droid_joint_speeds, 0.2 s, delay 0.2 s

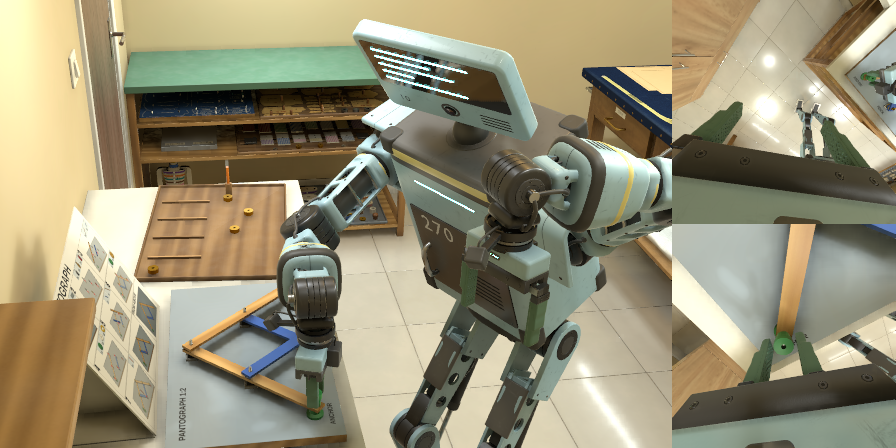R joints 93 -11 -65 57 59 -102 110, 530 89 69, -1 0 -100, -75 -66 0, 33. L joints 1 132 34 85 128 -99 18, 452 418 389, 0 0 -100, 0 -100 0, 110. Torso joints 444. Base. Camera 1245 1063 1067, -54 -70 -47, -79 61 1

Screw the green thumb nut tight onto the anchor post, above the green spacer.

[0.07, 0.04, -0.14, 0.02, 0.14, 0.09, -2.06, 0.70, 0.00, 0.00, 0.00, 0.00, 0.00, 0.00, 0.00, 0.00, 0.000, 0.000, 0.000, 0.00]
